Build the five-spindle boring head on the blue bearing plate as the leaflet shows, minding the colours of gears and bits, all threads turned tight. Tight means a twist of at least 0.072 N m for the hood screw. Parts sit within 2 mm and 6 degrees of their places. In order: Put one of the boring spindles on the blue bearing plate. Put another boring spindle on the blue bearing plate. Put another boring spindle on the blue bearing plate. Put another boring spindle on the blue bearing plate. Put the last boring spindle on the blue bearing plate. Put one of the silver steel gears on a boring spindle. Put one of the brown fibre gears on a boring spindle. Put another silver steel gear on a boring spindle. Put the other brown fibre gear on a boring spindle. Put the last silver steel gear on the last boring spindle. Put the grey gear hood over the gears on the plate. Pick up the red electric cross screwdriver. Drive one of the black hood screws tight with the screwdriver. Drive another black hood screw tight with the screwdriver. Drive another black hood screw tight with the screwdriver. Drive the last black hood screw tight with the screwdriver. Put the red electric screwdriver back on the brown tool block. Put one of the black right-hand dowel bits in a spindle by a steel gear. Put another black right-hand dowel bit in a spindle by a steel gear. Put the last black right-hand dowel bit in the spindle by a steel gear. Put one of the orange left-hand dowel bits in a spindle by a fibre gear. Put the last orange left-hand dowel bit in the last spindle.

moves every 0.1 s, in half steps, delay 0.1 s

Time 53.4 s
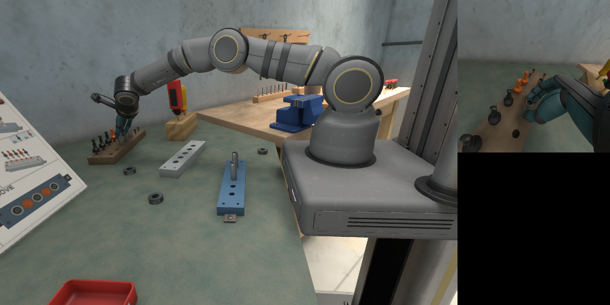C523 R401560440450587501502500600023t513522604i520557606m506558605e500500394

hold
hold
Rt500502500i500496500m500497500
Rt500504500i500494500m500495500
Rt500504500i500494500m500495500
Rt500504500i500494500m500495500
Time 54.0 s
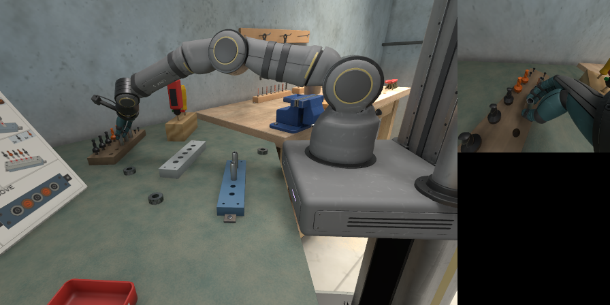C523 R401561440450587501502500600017t513524605i520553606m506554605e500500394

Rt500504500i500494500m500495500
Rt500504500m500495500
Rt500501500i500497499m500499500
Rt500505498i499496498m500498498
Rt501509497i499495498m499497498
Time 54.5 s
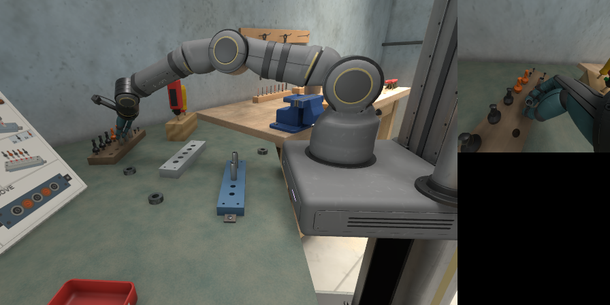C523 R401561440450587501502500600011t513525605i520549606m506550606e500500394

hold
hold
R501496502
R501492502i499495498
R501486502
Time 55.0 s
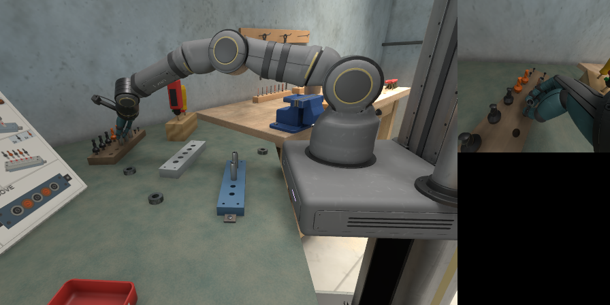C523 R401561440450587501502500600010t513527604i520549606m505550605e500500394

R500480500
R500476500
R500472500
R500468500
R504466498
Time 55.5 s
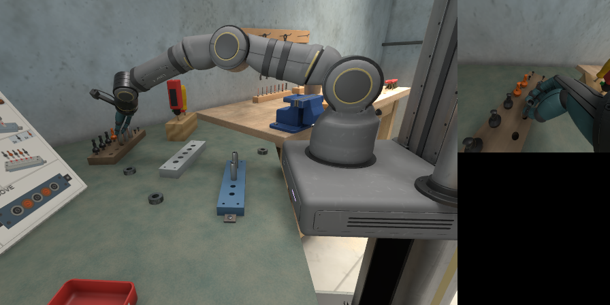C523 R401556440450587501502500600009t512527604i521548605m505549605e500498394

R518474491500490500500
R539486480500478500500
R568492466500460500500e559386495
R591494452500446500500
R610494442500434500500
